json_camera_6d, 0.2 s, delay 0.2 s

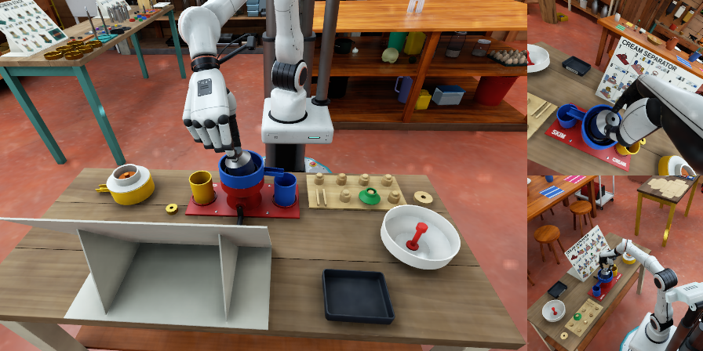R -73 -66 703, 24 73 63, -6 66 -75, 17, tips 22 38 176, 22 92 178, 9 62 99, -14 57 88, -30 57 80. Camera 1328, -2 -76 -65
{"arm": {"position": [-0.073, -0.066, 0.703], "rotation": [0.969, -0.145, -0.201, -0.055, 0.664, -0.746], "gripper": 0.017, "thumb": [0.022, 0.038, 0.176], "index": [0.022, 0.092, 0.178], "middle": [0.009, 0.062, 0.099], "ring": [-0.014, 0.057, 0.088], "little": [-0.030, 0.057, 0.080]}}

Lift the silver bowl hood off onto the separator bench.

{"arm": {"position": [-0.074, -0.067, 0.702], "rotation": [0.969, -0.145, -0.201, -0.056, 0.663, -0.746], "gripper": 0.002, "thumb": [0.022, 0.050, 0.174], "index": [0.023, 0.082, 0.175], "middle": [0.009, 0.062, 0.092], "ring": [-0.014, 0.059, 0.082], "little": [-0.030, 0.058, 0.075]}}
